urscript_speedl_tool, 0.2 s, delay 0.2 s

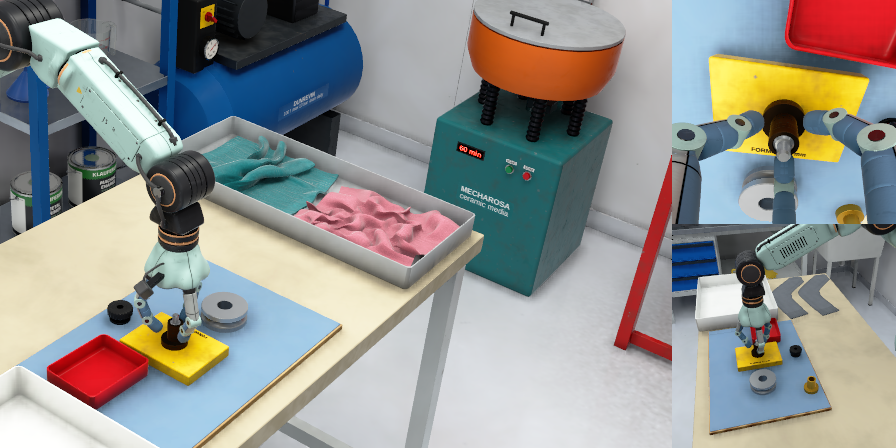R -136 1010 1348, 0 100 0, -57 0 82, 36, tips 0 -27 146, 23 13 146, -22 13 146. Camera 1078, 6 51 86, 99 -11 0

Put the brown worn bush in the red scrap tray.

speedl(in_tool([0.000, 0.000, 0.000, 0.00, 0.00, 0.00]), a=5)
rq_move(211)
set_thumb([0.000, 0.046, 0.000])
set_index([-0.039, -0.024, -0.001])
set_middle([0.039, -0.023, -0.001])
